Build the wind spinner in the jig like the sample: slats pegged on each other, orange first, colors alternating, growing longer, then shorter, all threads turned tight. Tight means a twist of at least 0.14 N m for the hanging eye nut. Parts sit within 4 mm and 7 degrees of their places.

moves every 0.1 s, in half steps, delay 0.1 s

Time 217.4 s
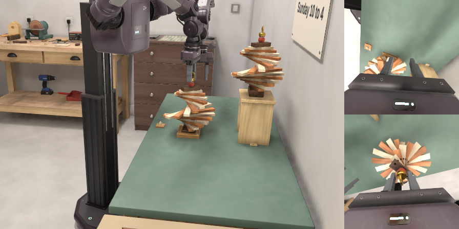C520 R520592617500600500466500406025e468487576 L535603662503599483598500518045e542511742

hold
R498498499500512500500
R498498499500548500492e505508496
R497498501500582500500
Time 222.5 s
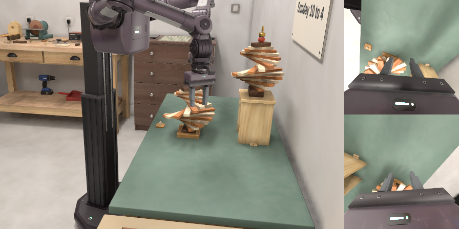C520 R525603567500600500410500455045e456506557 L534603662503599483598500518045e542511742

hold
hold
hold
hold
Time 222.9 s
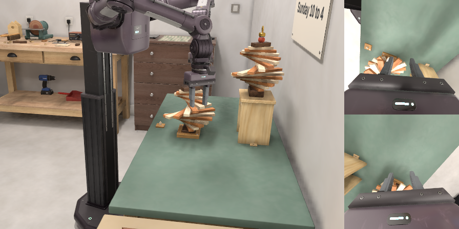C520 R525603566500600500410500455045e456506557 L534603662503599484598500518045e542511742

done
